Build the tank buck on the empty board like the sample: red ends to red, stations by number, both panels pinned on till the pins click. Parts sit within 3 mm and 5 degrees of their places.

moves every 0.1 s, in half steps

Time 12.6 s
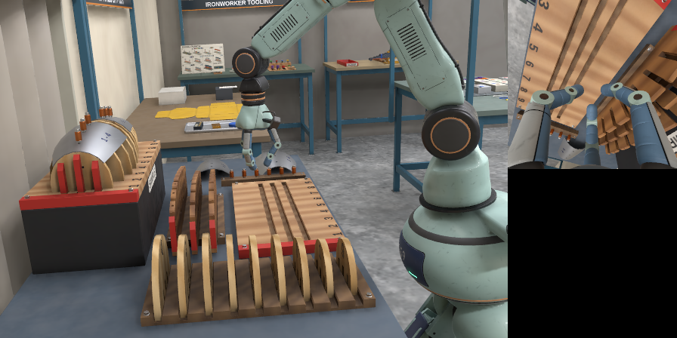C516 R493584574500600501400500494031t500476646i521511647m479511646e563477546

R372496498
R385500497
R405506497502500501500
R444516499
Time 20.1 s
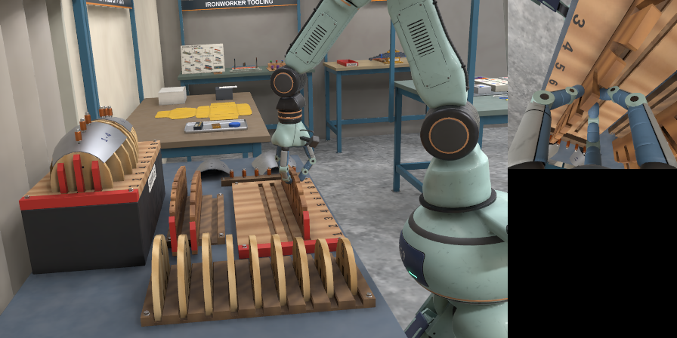C516 R519596576500600507400500492024t500477646i515511645m485511645e574473544

Rm495501502
Ri502500501m497500501
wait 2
R500498500t500499500i501500500m498501500
R500488500
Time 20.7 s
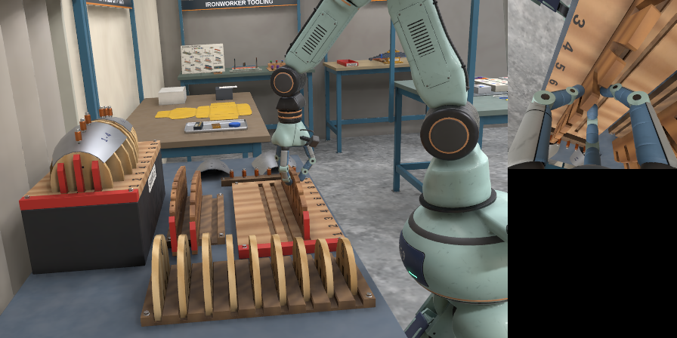C516 R519596576500600507400500492028t500478646i519511646m481511646e574472544

R500472500
R499446502
R491430500
R452442499
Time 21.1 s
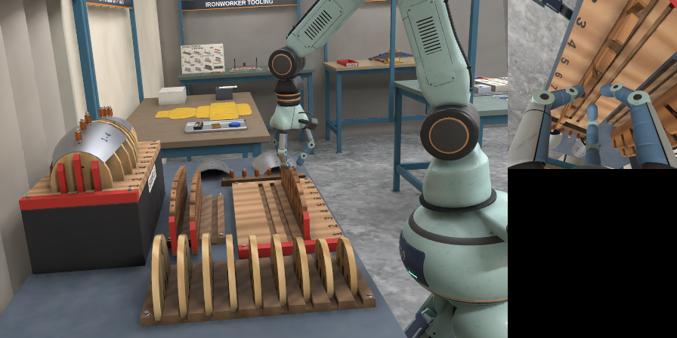C516 R517584576499600507400500492030t500477646i520511646m480512646e580470541

R408468496498500499500
R380492495
R369502495497502501500
R373504494495502502500
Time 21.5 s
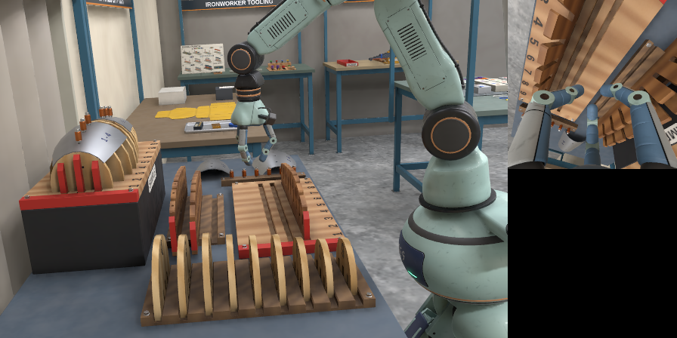C516 R491581574500600505400501493030t500477646i520511646m480512646e566476545

R373502494
R371504495497500503500
R373506494497500503500
R391514495497502503500
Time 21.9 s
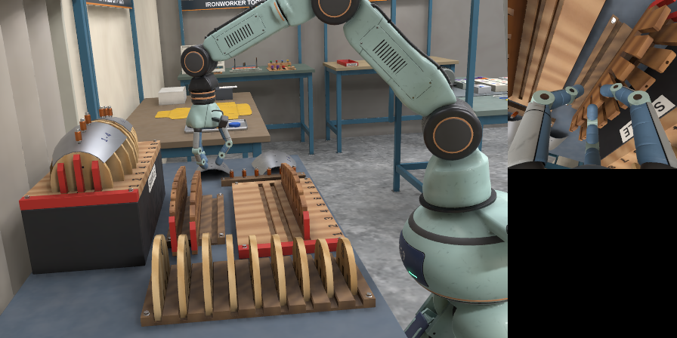C516 R464582572500600502400500493030t500477646i520511646m480512646e545490549

R415522495
R451526498
R480526500499500502500
R497516501
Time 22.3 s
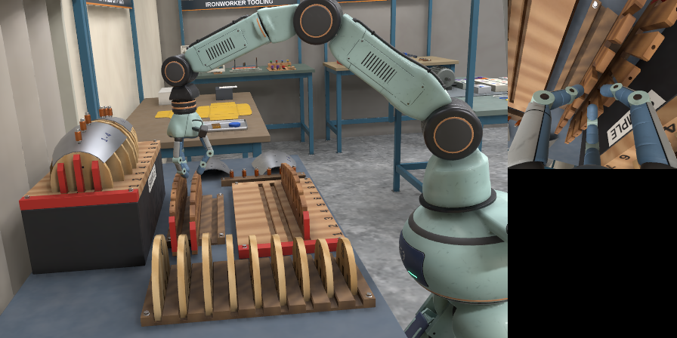C516 R455587572500600501400500494030t500477646i520511646m480512646e536500551

hold
hold
hold
hold
R501508498
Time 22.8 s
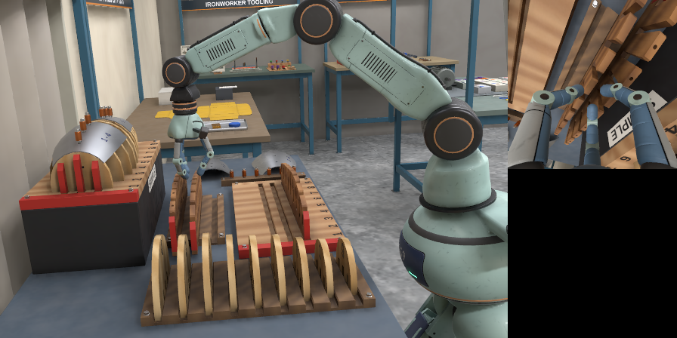C516 R455588572499600501400499494030t500477646i520511646m480512646e536499551

R501520498
R501530498
R501536498t500506500i495498500m504497500
R502532496499500502500t500512500i490495500m510494500
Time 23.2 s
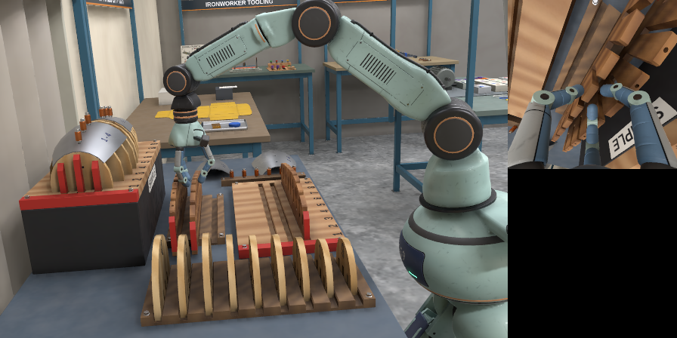C516 R455594572499600501400499494029t500478646i519511646m480511646e534501551

R501522498
R500512500t500508496i490494495m510494495
Rt500518489i479486484m521486484
Rt500528480i470480471m530480472
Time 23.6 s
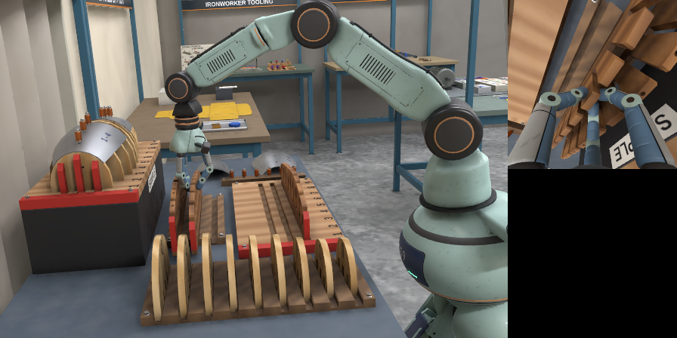C516 R455597571499600500400499494009t500485646i508508644m492508644e534502551

R500500500t500529480i474480475m526481476
Rt500530479i477480478m523481478
Ri478480478m522480478
Rt500529479i478479478m522479478
hold
Ri479478478m521479478
hold
hold
R500496500i480478479m520478479
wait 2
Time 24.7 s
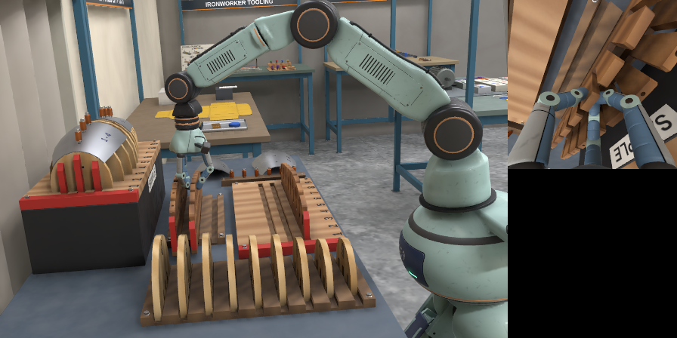C516 R455597571499600500400499494005t500485645i505507642m494507642e534502551

hold
R500488500i482478480m519478480
R502474501
R504452500
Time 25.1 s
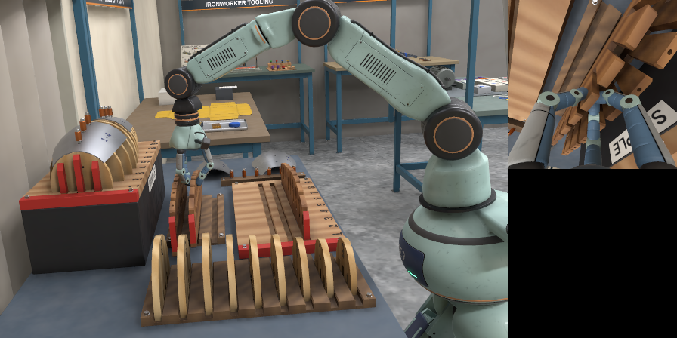C516 R455593571499600500400499494005t500485645i505506642m494506642e535501551

R515436500t500531478i483477481m517478481
R549452502
R583478504
R601494503
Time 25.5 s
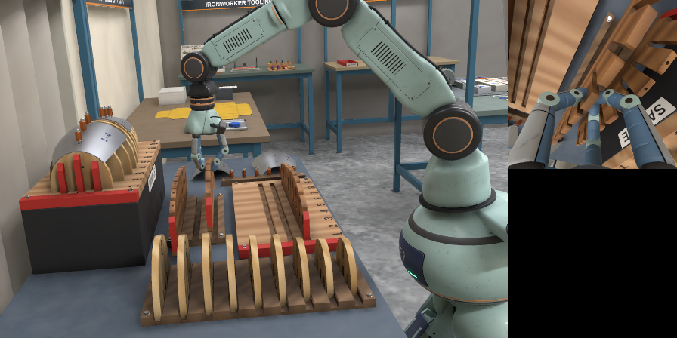C516 R468585572498600500400498494005t500485645i505506642m494506642e544491550

R605496505t500529480i474482474m526482474
R605498505
R601500503
R591500503
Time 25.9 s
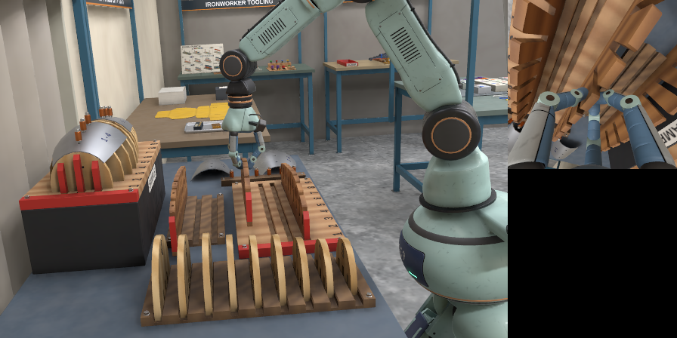C516 R491586573498600500400498494005t500485645i505507642m494507642e560479547

R577498503
R556498503
R534498502
R513498499
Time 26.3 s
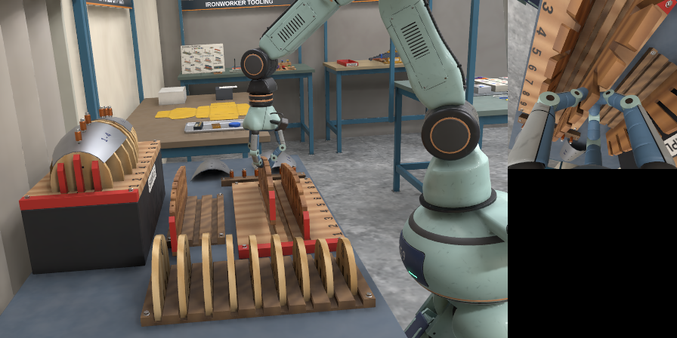C516 R501586574498600500400498494005t500485645i505507642m494507642e569475545

hold
hold
hold
hold
R500502500
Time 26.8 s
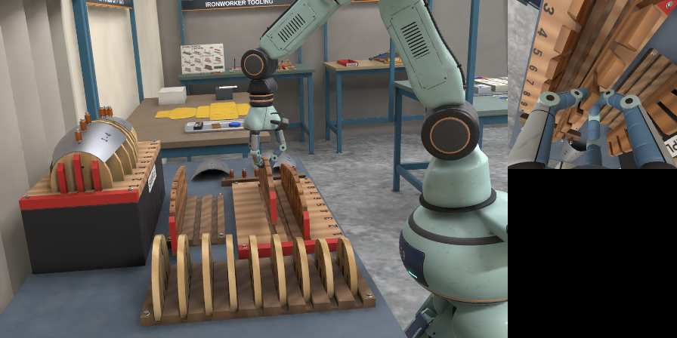C516 R501586574499600501400499494006t500485645i505507642m494507642e569475545

R499506502503500499500
R499508502
R500508500503498499500
R500508500504498500500
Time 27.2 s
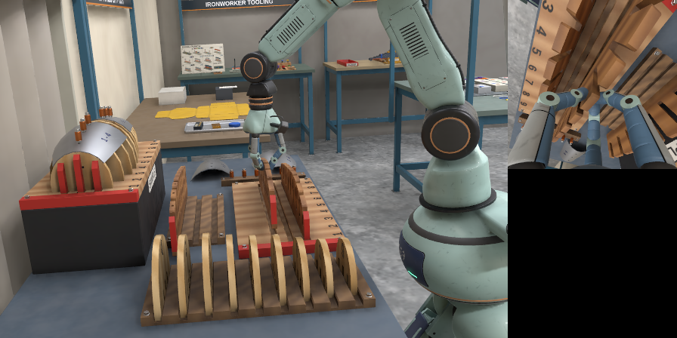C516 R501588574499600502400499494006t500485645i505507642m494507642e568475545

R500510500
R500510500
R499510502503500499500
R499510502
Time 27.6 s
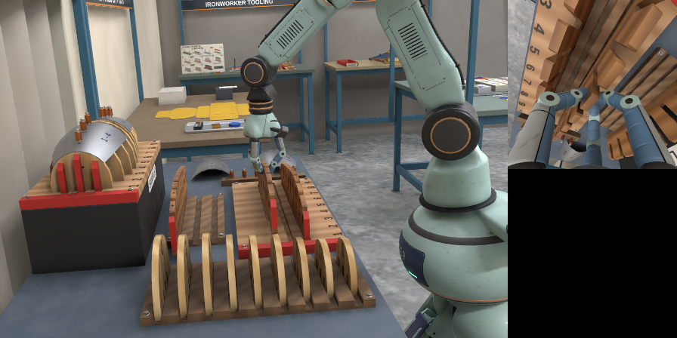C516 R501590574499600504400500493006t500485645i505507642m494507642e566476545

R500508500
R500508500
R501508503
R499508506
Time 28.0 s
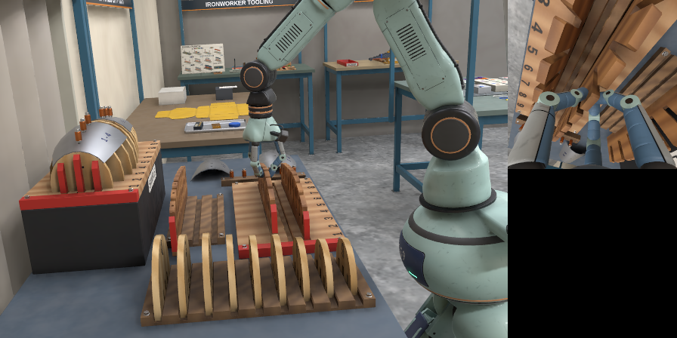C516 R501592575500600504400500493006t500485645i505507642m494507642e565477546

R499508506502500501500
R499508502
R501508498504500500500
R501508498
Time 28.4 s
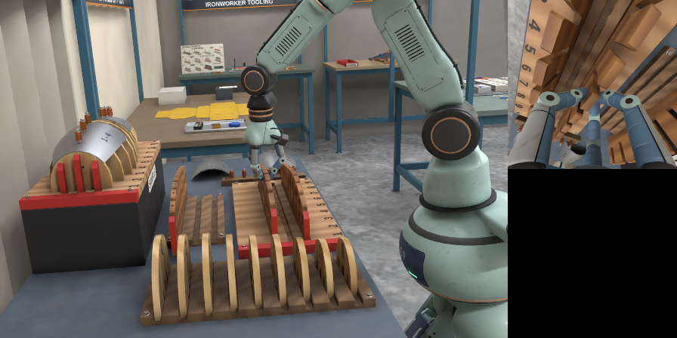C516 R501595575499600506400500493006t500485645i505507642m495507642e564477546

R501508498504500500500
R501510498
R500508500
hold
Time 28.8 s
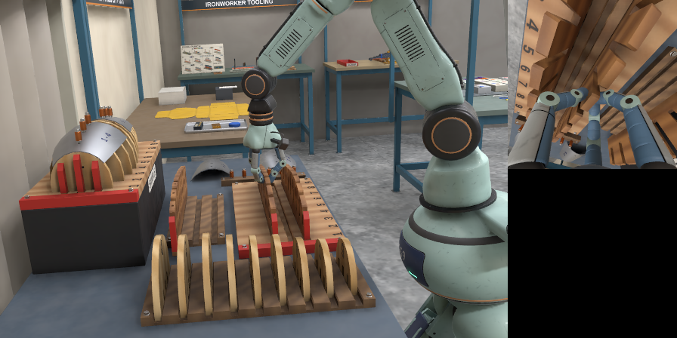C516 R501596575499600508400500493006t500485645i505507642m494507642e563477546

Rt500528481
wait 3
Rt500525484i478483479m522484479
Rt500511495i490492493m510493493
Rt500499500i501500500m499500500
R499502502t500497500i502501500m498501500
Rt500497500i503502500m497502500
R500502500
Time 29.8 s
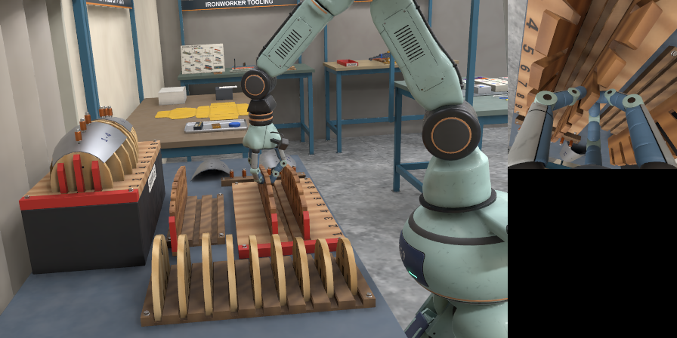C516 R501596575499600508400500493012t500481646i507509642m492509642e563477546

hold
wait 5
Rt500499499i501500500m499500500
R500492500
R500480500t500499500
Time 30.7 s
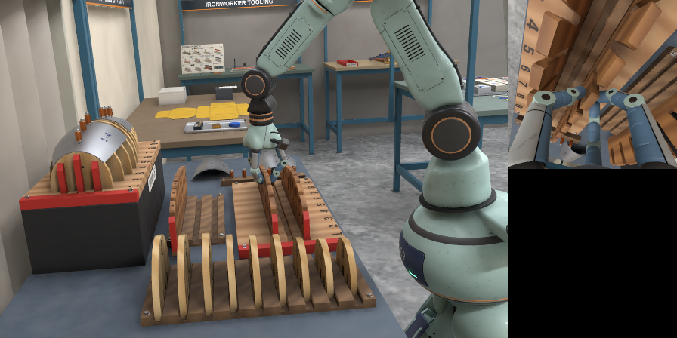C516 R501596575499600508400500493015t500480645i509509642m490509642e563477546

R500458500t500499501i505502502m495502502
R498438499t500498501i508502503m493502503
R470440500t500498501i509502503m492502503
R435456498498500499500
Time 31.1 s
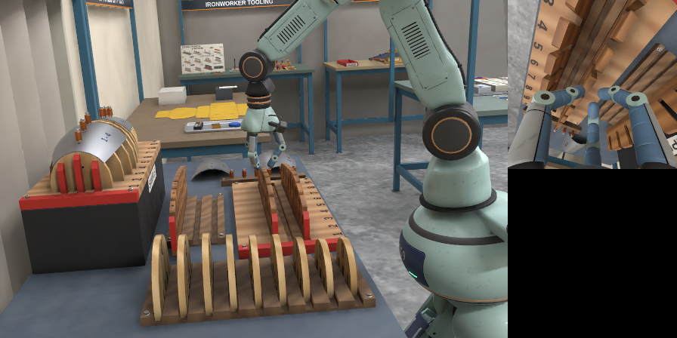C516 R499584574499600508400500493023t500478646i515511645m485511645e568475544

R405480497496500498500i504501502m496501502
R386494496496500500500
R382502494496500500500i502500501
R380504495496502500500t500499500m499500500
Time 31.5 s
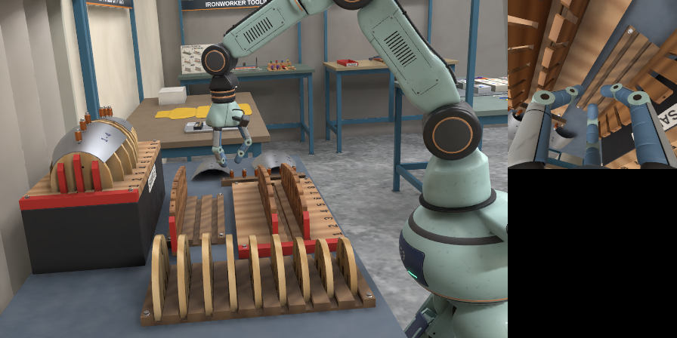C516 R476581573500600505400501493029t500478646i519512647m481512647e552484547

R380504495497502503500
R386504496497500503500
R397506496497500503500
R416508498497500501500
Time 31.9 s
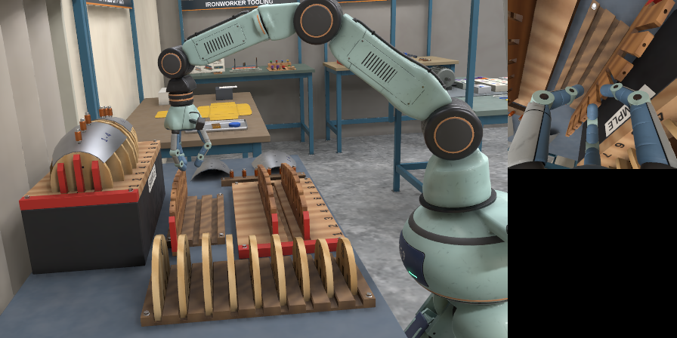C516 R451582571500600502400500494030t500477646i520511647m480512647e534502551

R446514498
R476520500
R494514499
hold
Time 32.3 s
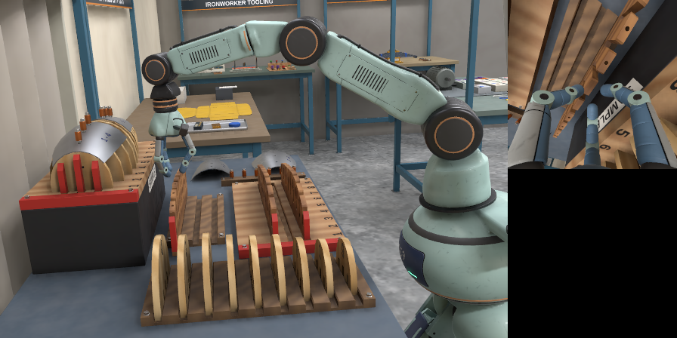C516 R444585571500600501400500494030t500477646i520511647m480512647e528510552

R500500500499500502500
hold
hold
R500508500
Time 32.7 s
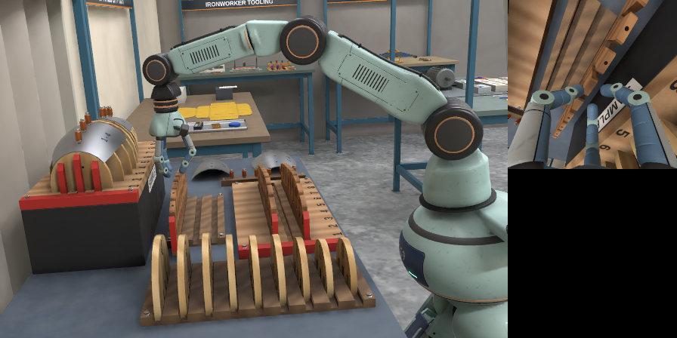C516 R444585571500600501400500494030t500477646i520511647m480512647e528510552

R501518498
R501528498
R501534498499500502500t500505500i495497500m505497500
R501530498t500511500i490494500m510494500
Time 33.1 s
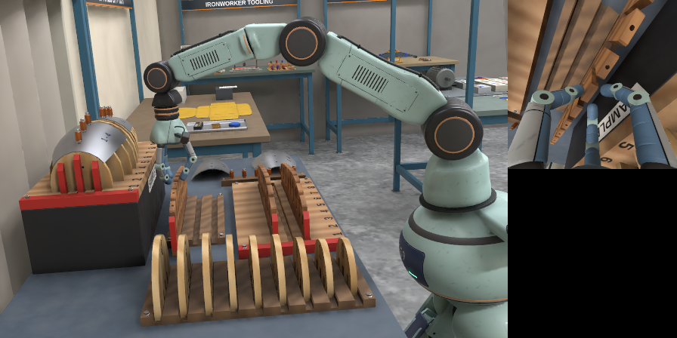C516 R444591571499600501400499494029t500478646i519511647m481511647e527511552

R503524499t500511500
Rt500508497i489494495m511494495
Rt500518489i478486483m522486483
R500502500t500528480i469480470m531480471
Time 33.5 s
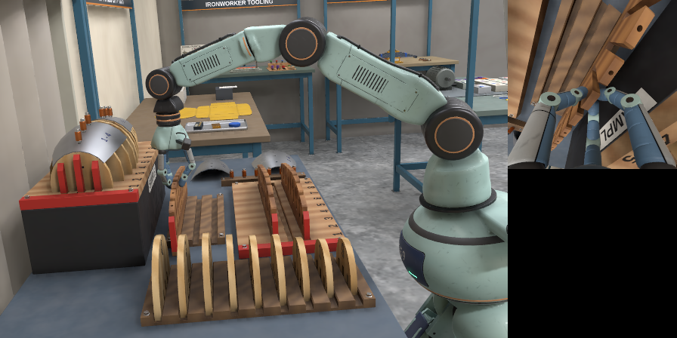C516 R444594571499600501400499494008t500484646i507507644m493507644e527511552

Rt500529479i474480474m525481475
Rt500530479i476480476m523481477
Rt500529480i474481474m526481474
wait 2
R500486500t500528481i473481473
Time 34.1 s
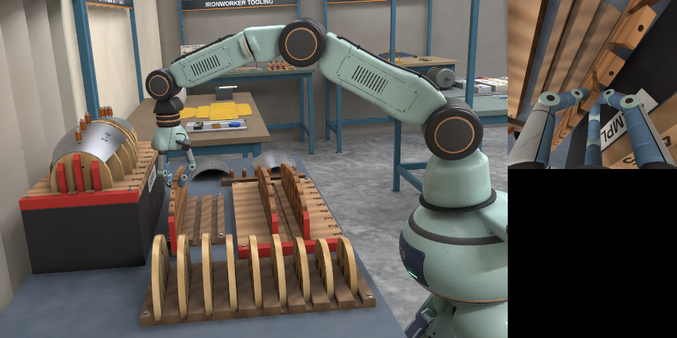C516 R444594571499600501400499494006t500485645i505507643m495507642e527511552

R500470500
R506444501
R517424501
R551418503
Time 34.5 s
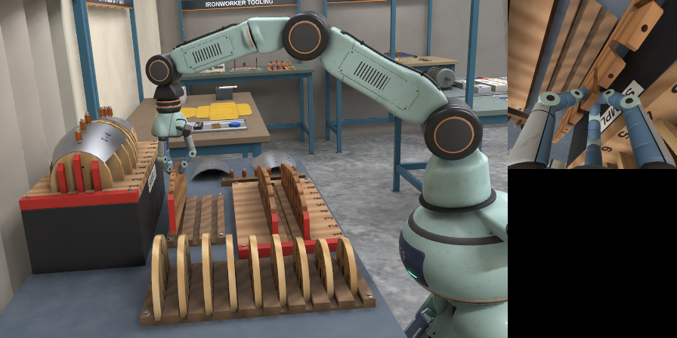C516 R446583571499600500400499494006t500485645i505507642m495507642e530506551

R585422505
R603422504500500500500
R604426502
R605426505
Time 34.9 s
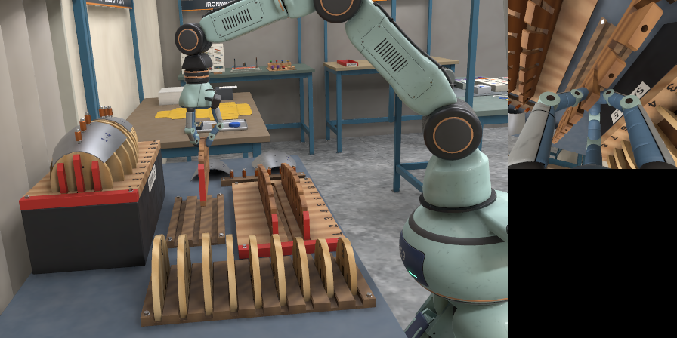C516 R466567572498600500400498494006t500485645i505507642m495507642e549487548

R605432505
R609450506
R611472505499500497500
R609488506
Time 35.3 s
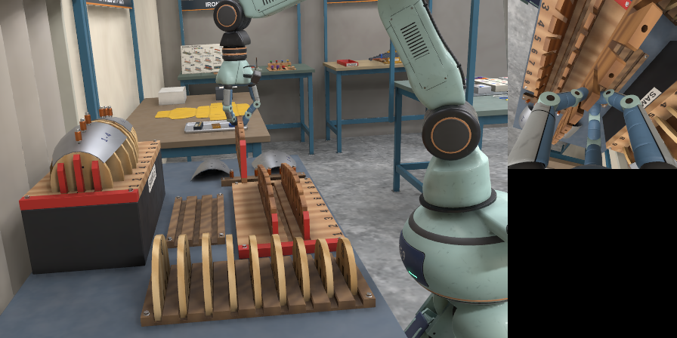C516 R489557574498600500400498494006t500485645i505507642m495507642e570474544

R604500507
R590520505
R568540504
R536562503
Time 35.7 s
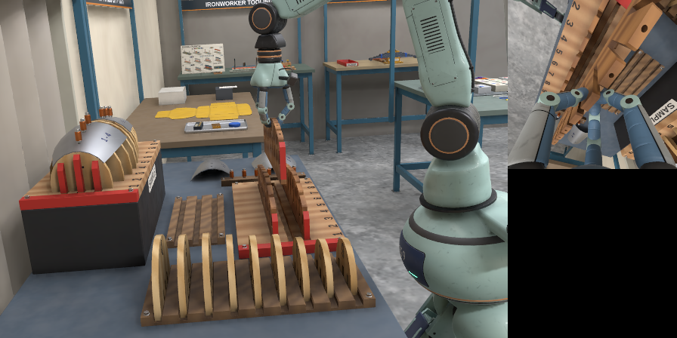C516 R509561575498600500400498494006t500485645i505507642m495507642e584469540

R509576500
R500580500
R500574500
R501554498
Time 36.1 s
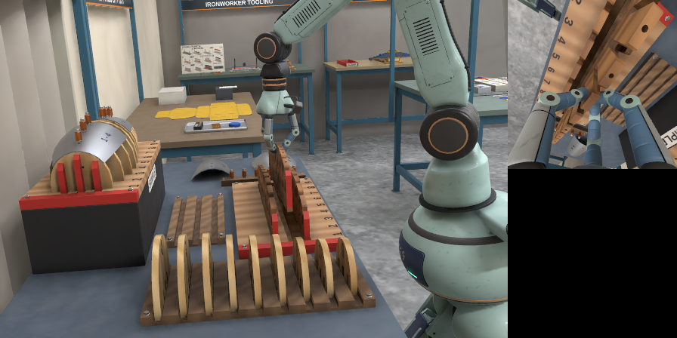C516 R510579575499600500400499494006t500485645i505507642m495507642e578471542

R501532498
R500514500
R500502500
hold
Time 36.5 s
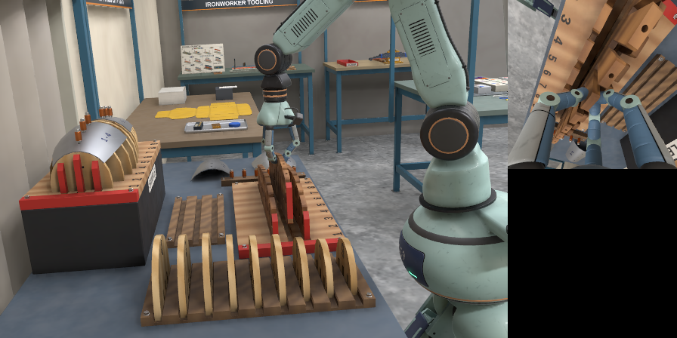C516 R510583575499600500400499494006t500485645i505507642m495507642e575472543

hold
hold
R500500500
R500506500502500501500
R500508500504500500500
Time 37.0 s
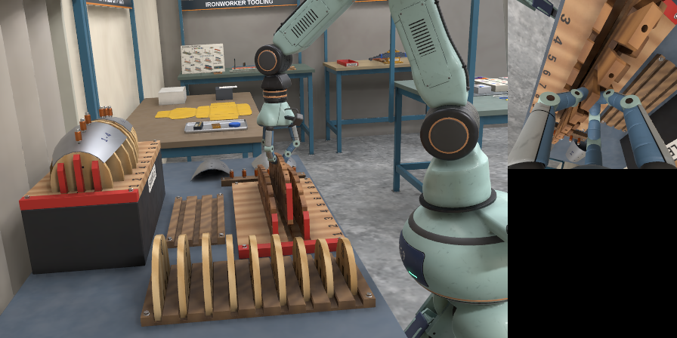C516 R510584575499600500400499494006t500485645i505507642m495507642e575472543

R500508500504498500500
R500510500504498500500
R500510500504500500500
R501510498504500500500
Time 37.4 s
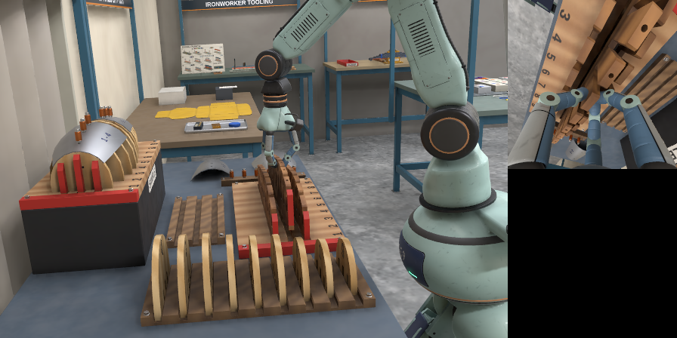C516 R510587575499600504400499493006t500485645i505507642m495507642e574472543

R503510499504500500500
R502508501
R499508502
R498508504
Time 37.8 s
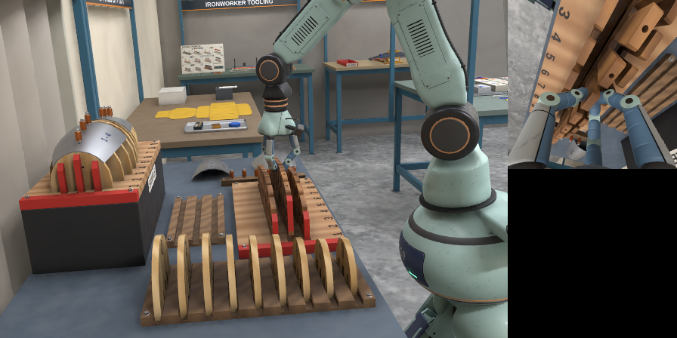C516 R510589575499600505400499493006t500485645i505507642m495507642e573473543

R499508506
R500508504502500501500
R500508500
R501508498504500500500
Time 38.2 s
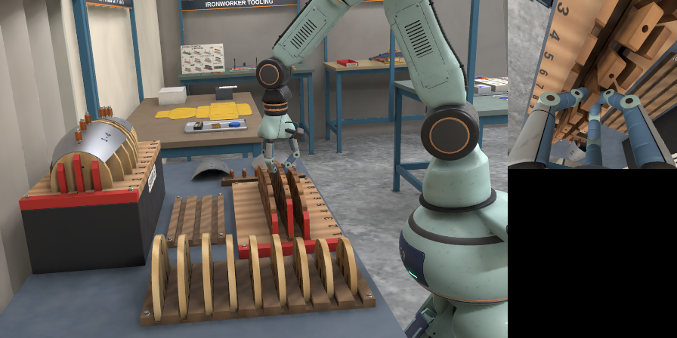C516 R510591576499600506400499494005t500485645i505507642m495507642e572473544

R502508496
R500508496504500502500
R499508497
R500504500
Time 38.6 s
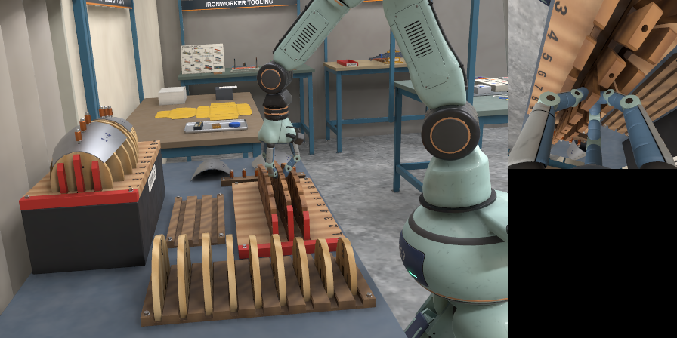C516 R510593575498600508400499494005t500485645i505507642m495507642e571474544

R500502500
hold
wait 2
R500502500501500498500t500522486i479484481m521485481
Rt500508496i492494495m508494495
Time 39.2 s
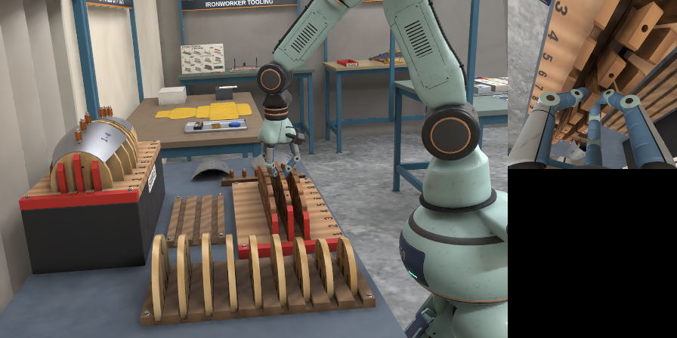C516 R510593575499600509400499494006t500485645i505507642m495507642e571474544

Rt500499500i501500500m499500500
Rt500497500i503502500m497502500
Rt500497500i503502500m497502500
hold
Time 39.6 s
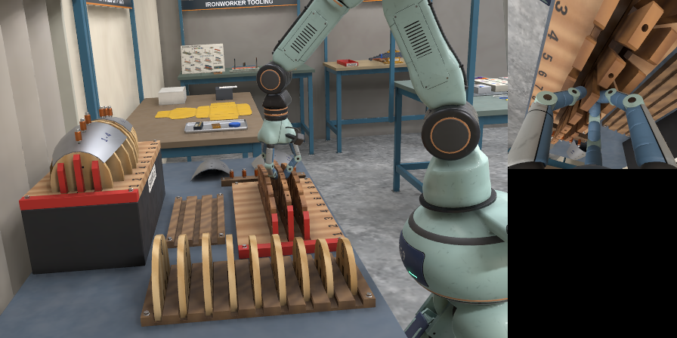C516 R510594575499600509400500494013t500481645i508509643m492509643e571474544

hold
Rt500501500
Rt500501500
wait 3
R500496500t500498500i504501501m496501501
R500486500t500497500i507502502m493502502
R500474500t500496501i508502503m491502503
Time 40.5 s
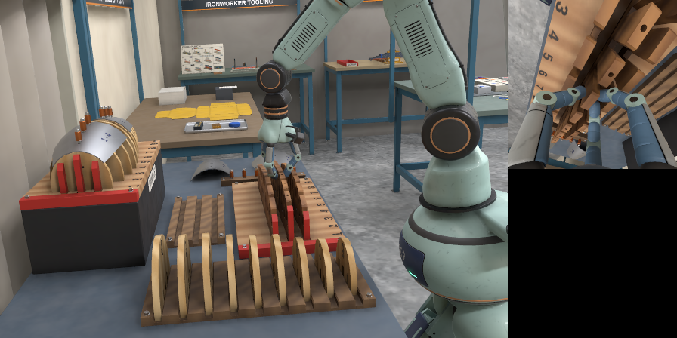C516 R510592575499600509400499494018t500480646i512510644m489510643e572473544

R502452496500494500500i507501503m493501503
R501438487498486499500i505501502m495501502
R506458467497470497500m497500501
R509484449494452493500t500499500
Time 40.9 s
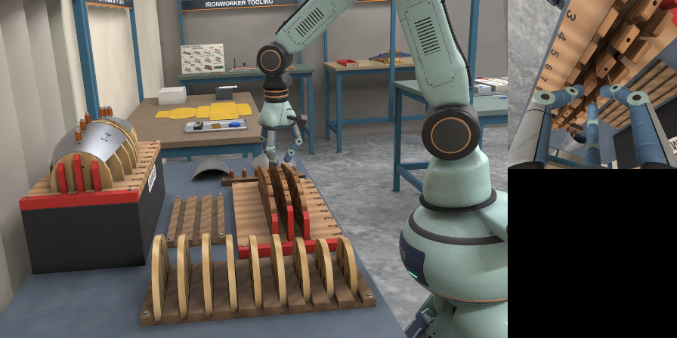C516 R511582572499600508402500481028t500478646i518511646m482511646e579471540

R508498442492444492500i501500500
R510502439492442492500i501500500
R511502441494444493500
R511500441494444493500
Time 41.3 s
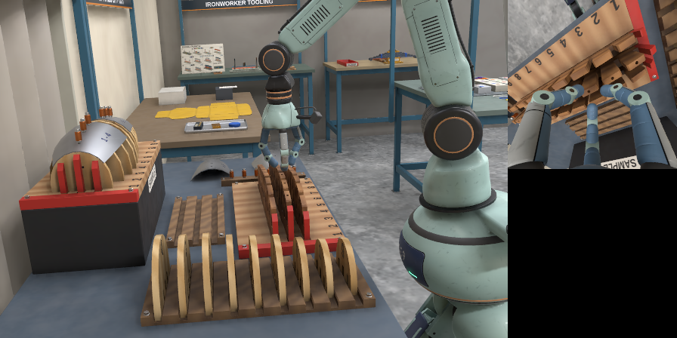C516 R513582558502600504419504442029t500477646i519512647m481511646e581470538

R509500440492444492500
R510502439492442492500
R509502440492444492500
R511500441492444492500
